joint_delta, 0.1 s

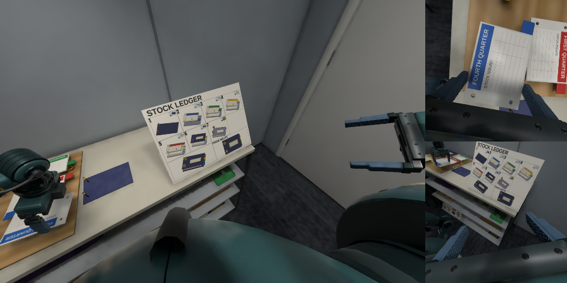R joints -35 45 74 122 -62 93 -63, 277 -411 272, 57 64 -52, 82 -50 28, 110. L joints 32 69 -41 113 -125 105 134, 371 432 66, -6 36 -93, 98 18 1, 104. Torso joints 390. Base. Camera 109 -17 520, 70 -15 -70, -21 -98 0

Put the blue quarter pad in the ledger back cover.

L514512486527482465360491 B500500500
